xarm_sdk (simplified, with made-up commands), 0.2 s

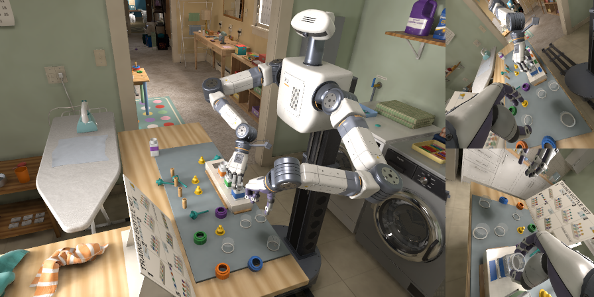R 411 128 114, 1 -1 -100, 66 75 -1, 31, tips 15 22 124, 24 67 125, 6 68 125, -10 43 56, -22 41 51. L 450 385 227, 0 0 -100, -17 99 0, 50, tips 15 -14 125, 24 -79 126, 6 -79 126, -10 -40 66, -21 -39 59. Base. Camera 850 1027 866, -32 -80 -50, -94 35 4
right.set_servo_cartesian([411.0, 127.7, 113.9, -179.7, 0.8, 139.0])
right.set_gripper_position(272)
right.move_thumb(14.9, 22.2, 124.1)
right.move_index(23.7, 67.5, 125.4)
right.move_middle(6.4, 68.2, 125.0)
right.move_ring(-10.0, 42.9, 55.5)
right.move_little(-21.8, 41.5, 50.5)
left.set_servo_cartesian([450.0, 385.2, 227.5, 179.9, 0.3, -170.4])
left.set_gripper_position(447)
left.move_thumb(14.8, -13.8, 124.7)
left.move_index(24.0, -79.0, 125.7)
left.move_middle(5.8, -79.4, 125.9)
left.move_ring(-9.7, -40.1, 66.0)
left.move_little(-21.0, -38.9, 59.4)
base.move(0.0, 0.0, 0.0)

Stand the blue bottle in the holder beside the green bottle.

right.set_servo_cartesian([411.0, 127.7, 115.9, -179.7, 0.8, 139.0])
right.set_gripper_position(287)
right.move_thumb(14.9, 20.2, 124.1)
right.move_index(23.7, 69.5, 125.5)
right.move_middle(6.4, 70.2, 125.0)
right.move_ring(-10.3, 42.4, 55.7)
right.move_little(-21.1, 40.7, 51.1)
left.set_servo_cartesian([449.9, 385.2, 227.5, 179.9, 0.3, -170.4])
left.set_gripper_position(449)
left.move_thumb(14.9, -13.1, 124.7)
left.move_index(24.0, -78.8, 125.7)
left.move_middle(5.8, -80.2, 125.8)
left.move_ring(-9.8, -40.9, 65.4)
left.move_little(-20.7, -38.9, 59.4)
